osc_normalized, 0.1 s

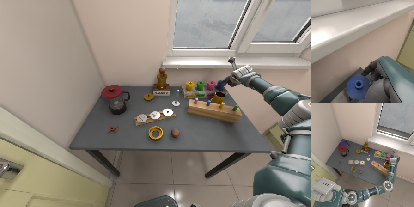R 650 -647 103, 57 12 -81, 20 -98 -1, 36, tips 15 12 125, 15 81 126, 6 44 71, -10 41 63, -22 40 57. Base. Head -13 44. Camera 133 -24 520, 70 -16 -70, -22 -97 0

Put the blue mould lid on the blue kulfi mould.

[-0.002, 0.000, 0.001, 0.000, 0.000, 0.000, 0.20, 0.001, -0.008, 0.000, -0.001, 0.008, 0.000, 0.000, 0.000, 0.000, 0.000, 0.000, 0.000, 0.000, 0.000, 0.000, 0.000, 0.000, 0.000, 0.000, 0.000]
